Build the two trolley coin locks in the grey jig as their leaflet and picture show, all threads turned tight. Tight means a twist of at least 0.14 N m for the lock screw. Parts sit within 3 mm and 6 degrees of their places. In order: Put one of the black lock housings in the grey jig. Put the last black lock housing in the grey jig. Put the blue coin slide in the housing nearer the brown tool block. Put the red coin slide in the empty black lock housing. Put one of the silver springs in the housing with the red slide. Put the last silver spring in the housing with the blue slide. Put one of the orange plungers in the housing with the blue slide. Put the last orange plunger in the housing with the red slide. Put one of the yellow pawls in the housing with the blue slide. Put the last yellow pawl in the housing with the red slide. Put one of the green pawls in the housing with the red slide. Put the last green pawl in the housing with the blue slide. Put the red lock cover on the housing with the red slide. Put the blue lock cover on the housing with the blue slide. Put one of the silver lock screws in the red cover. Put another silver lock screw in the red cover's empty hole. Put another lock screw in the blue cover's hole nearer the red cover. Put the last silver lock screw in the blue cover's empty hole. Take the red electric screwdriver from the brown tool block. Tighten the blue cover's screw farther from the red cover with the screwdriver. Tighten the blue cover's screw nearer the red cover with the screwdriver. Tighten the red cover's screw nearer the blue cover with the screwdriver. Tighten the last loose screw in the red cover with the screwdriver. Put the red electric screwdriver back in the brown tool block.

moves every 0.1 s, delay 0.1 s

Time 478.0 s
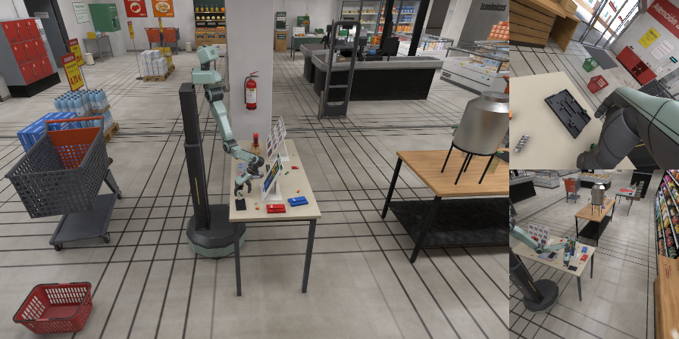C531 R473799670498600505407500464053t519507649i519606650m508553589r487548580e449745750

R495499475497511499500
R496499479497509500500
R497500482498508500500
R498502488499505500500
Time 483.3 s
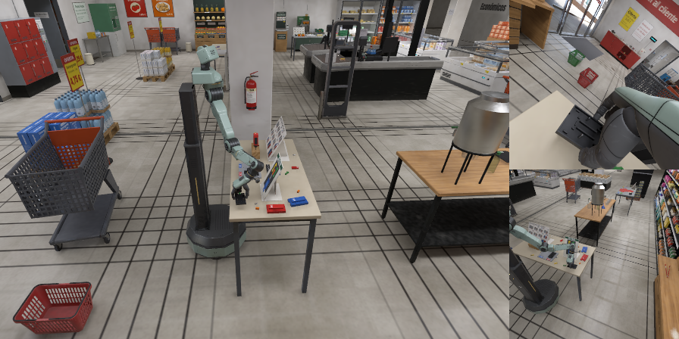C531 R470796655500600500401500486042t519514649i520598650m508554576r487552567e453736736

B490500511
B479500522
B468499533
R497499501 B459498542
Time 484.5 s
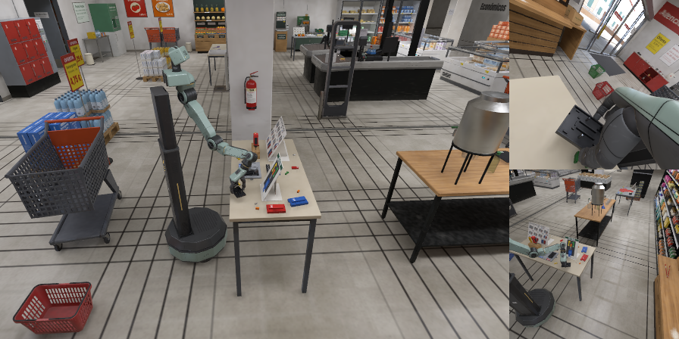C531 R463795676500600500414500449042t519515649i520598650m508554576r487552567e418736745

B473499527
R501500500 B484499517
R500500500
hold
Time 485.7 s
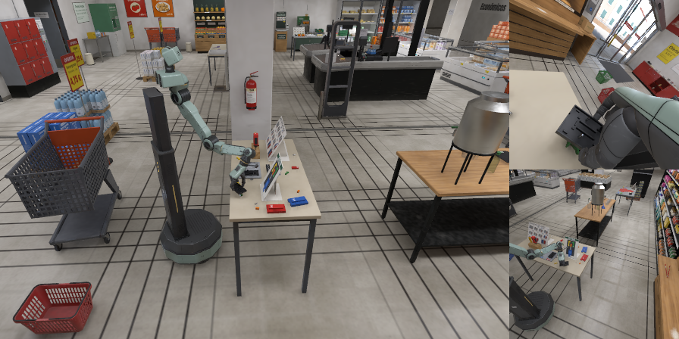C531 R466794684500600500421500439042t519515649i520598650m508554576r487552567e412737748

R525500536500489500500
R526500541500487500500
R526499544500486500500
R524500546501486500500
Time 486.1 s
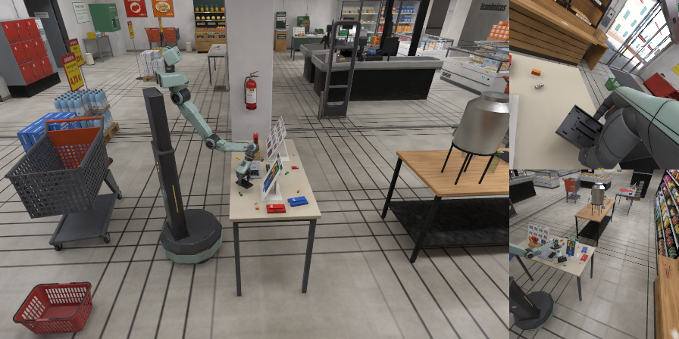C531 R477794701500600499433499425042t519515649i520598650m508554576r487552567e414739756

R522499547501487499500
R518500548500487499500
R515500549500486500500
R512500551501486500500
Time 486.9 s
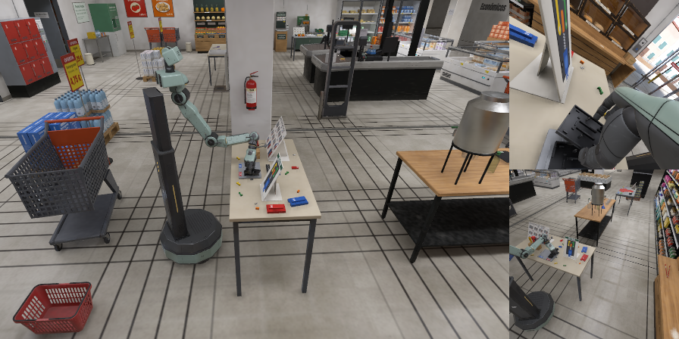C531 R489793745500600499469499405042t519515649i520598650m508554576r487552567e409744776

R497500551501488500500
R496500548501489500500
R495500545501489500500
R495502541501490500500
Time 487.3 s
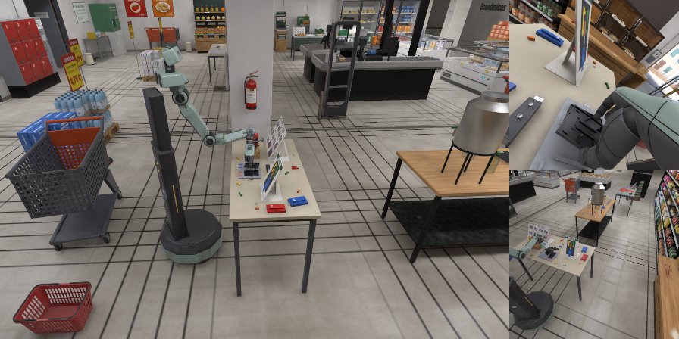C531 R487793770500600500490500401042t519515649i520598650m508554576r487552567e402748786

R495503536500491500500
R495507530500493500500
R496510524501494500500
R498513515501495500500
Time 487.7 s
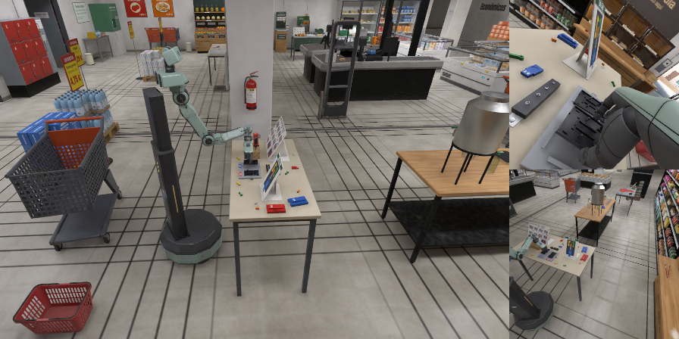C531 R485796784500600499502499400042t519515649i520598650m508554576r487552567e398749790

R499514508501496500500
R499513503
R500509501t502514499
R500505500500499500500
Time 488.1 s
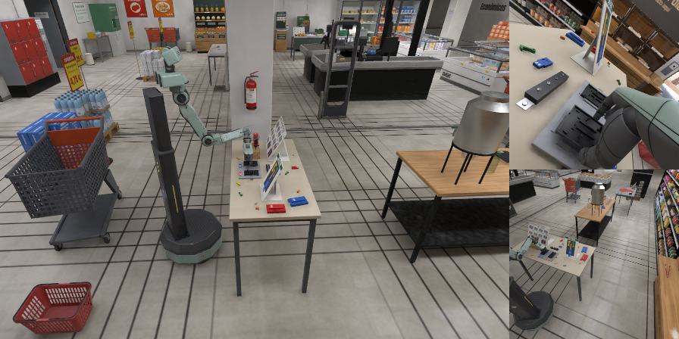C531 R485801786500600500505500400042t519515649i520598650m508554576r487552567e397749791

hold
hold
hold
hold
R500501500501499499500
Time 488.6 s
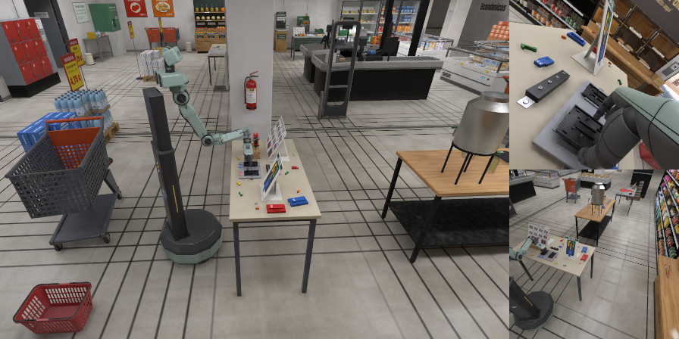C531 R485802786500600500506500400042t520515649i520598650m508554576r487552567e397749790

R500502500
R500503499
R501503500
R500503500
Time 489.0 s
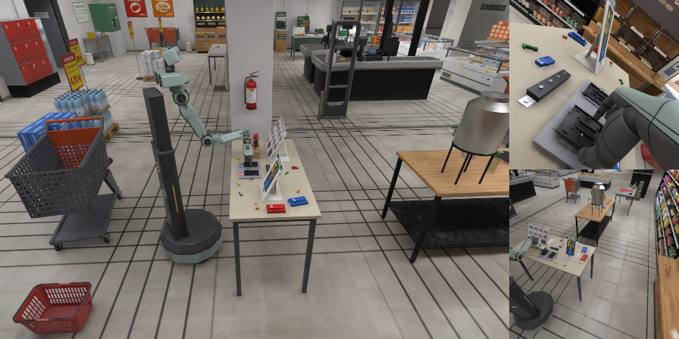C531 R485803786501600501507501400042t520515649i520598650m508554576r487552567e396750790

R500502500
R500502500
R500501500
hold
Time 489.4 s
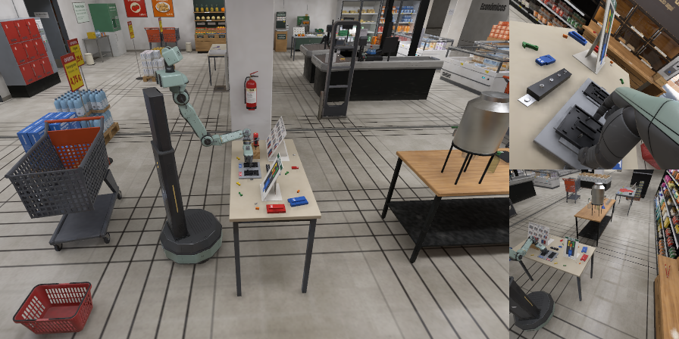C531 R485804786501600501507501400042t520515649i519598650m508554576r487552567e396750790

R500501500
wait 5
Rt500507500i501493500
Rt500499500i500499500
Ri500501500
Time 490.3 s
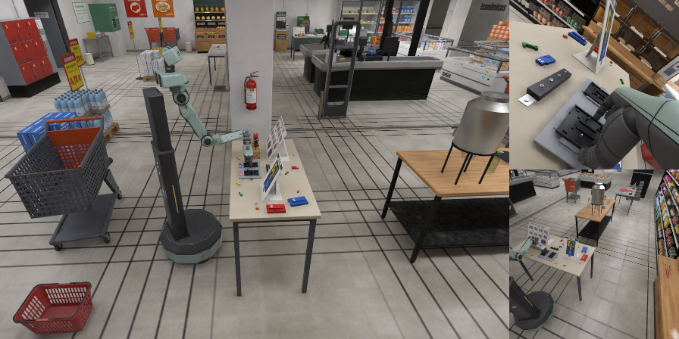C531 R485805786501600500507500400042t520514649i519598650m508554576r487552567e396750790

hold
Rt501500500i500502500
Rt500499500i500502500
Rt500495500i500506500m500500501r500500501
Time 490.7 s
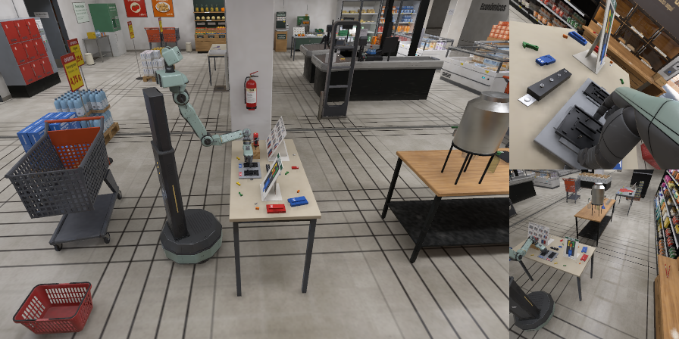C531 R485805786501600500507500400045t520512649i519599650m508554576r487552567e396750790

Rt499493500i500508500m500499506r500498505
Rt499495500i500507500m500500507r500499506
Rt499499500m500500507r500499506
R500499500t500501500i500499500m500500507r500499506
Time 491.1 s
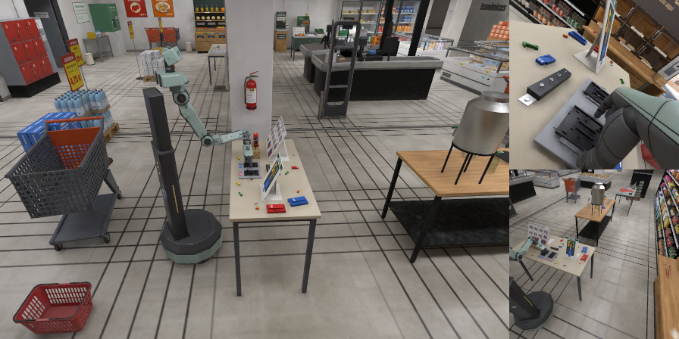C531 R485805786501600501507501400054t520507649i519607650m508553581r487551572e396750790

R500497500i500498500m500499506r500498505
R500495500i500498500r500498504
R500494500
R500492500500499500500i500499500
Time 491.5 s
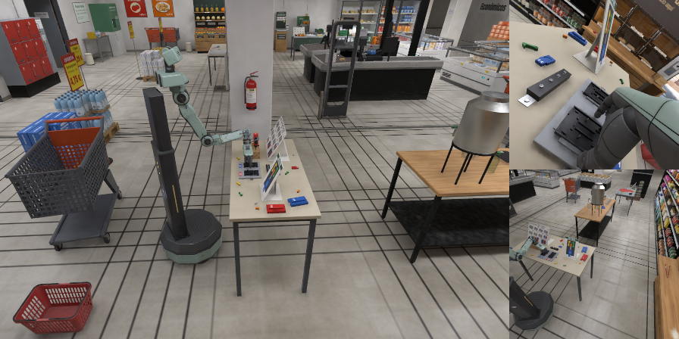C531 R485803786501600501507501400052t520507649i519605650m508552589r487548579e396750790

R500489500r500500501
R500488500500499500500t500502500i500496500
R501490500500497500500t500506500i500493500
R504491498500494500500t500509500i500490500
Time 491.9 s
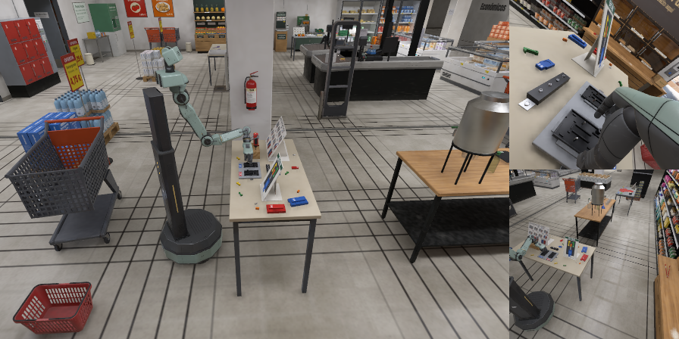C531 R485799786501600501508501400051t520508649i519604650m508552589r487548580e396750790

R507490496500491500500t500511500i500490500
R512490494500488500500t500510500i500489500
R518491491500486500500t500510500i500495500
R522494489500484500500t500503500i500495500
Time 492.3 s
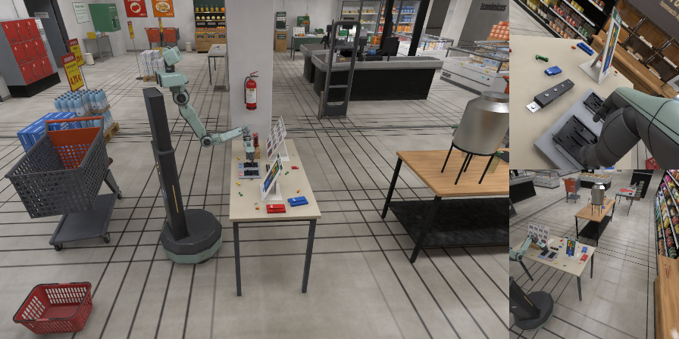C531 R489794784500600501524501403031t520521649i520590650m508552589r487548580e396750789

R524497488500483499500t500503500
R525499488500483499500t500501500
R525499487500483499500t500506499i500494499m500500498r500500498
R525500487499482499500t500501500i500499500m500500501r500500501
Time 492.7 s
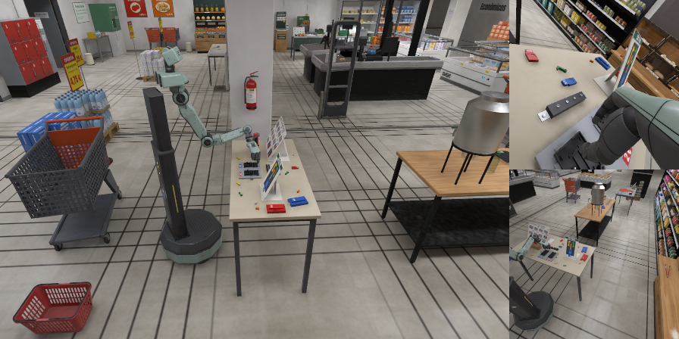C531 R499793779500600501545501411026t519524649i520587650m508552589r487548580e398749786

R525501488500482499500r500500501
R525500488500482499500t500499500r500500501
R525499487500482499500
R525500487500482499500
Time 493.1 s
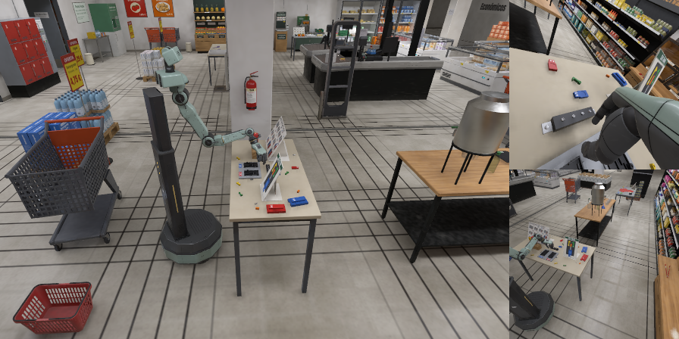C531 R510793774500600501568501427024t519526649i520586650m508552590r487548580e402748783

R525500487500483499500
R526500487500483499500
R526500488500482499500
R525500488500482499500
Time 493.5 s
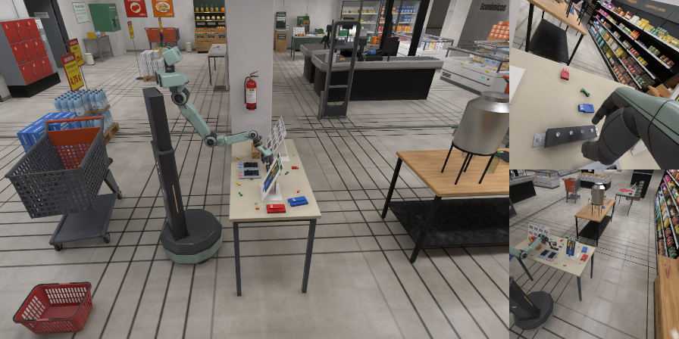C531 R521793768499600500585501448024t519526649i520586650m508552590r487548580e408745779

R525500487500483499500
R524500488501483499500
R523500489501484499500
R520501489500486499500
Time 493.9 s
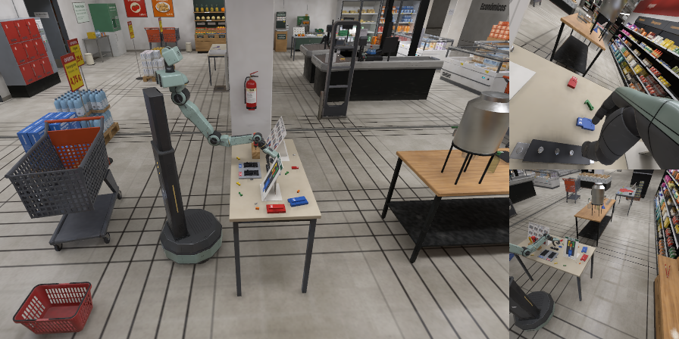C531 R534793762500600500597500476024t519526649i520586650m508552590r487548580e419737772

R518502491500487499500
R515505493501488499500
R512507495501490499500
R508509496500492500500
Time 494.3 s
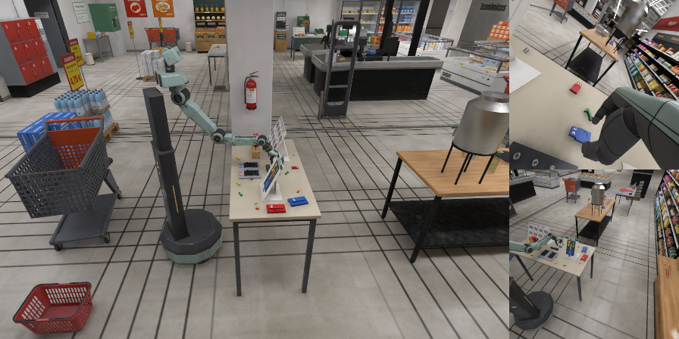C531 R541794758500600500600500493024t519526649i520586650m508552590r487548580e425732768

R505509498500493500500
R502509499500496499500
R500508499
R499506500
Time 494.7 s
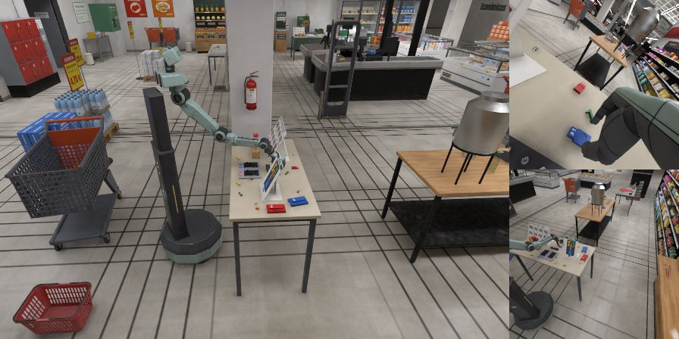C531 R544798757500600500600500503024t519526649i520586650m508552590r487548580e430728766

R499503500500500500500
hold
hold
hold
hold
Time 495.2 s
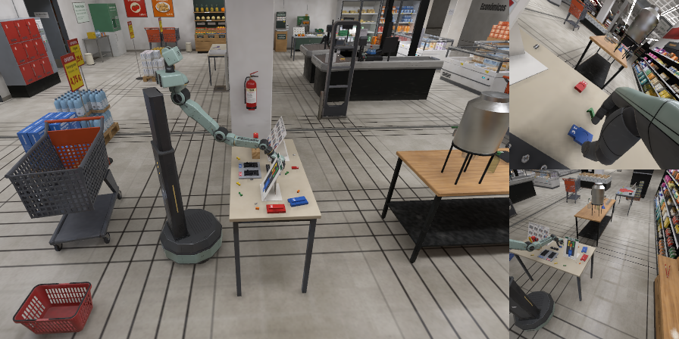C531 R543800757500600500600500503024t519526649i520586650m508552590r487548580e430728766

R500502504
R501505507500499500500
R501510506
R500514503
